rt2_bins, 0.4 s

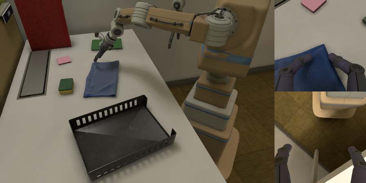R 335 -155 73, 0 0 -100, 0 100 0, 126, tips 0 -74 146, 0 74 147. L 655 230 51, 53 16 -83, 20 -98 -5, 37, tips 0 27 146, 0 -27 147. Camera -76 1031 672, 39 -67 -64, -86 -50 0

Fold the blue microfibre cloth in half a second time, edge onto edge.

0 128 128 128 128 128 128 0 128 128 128 128 128 128 129 128 108 128 128 128 180 128 128 128 128 128 128
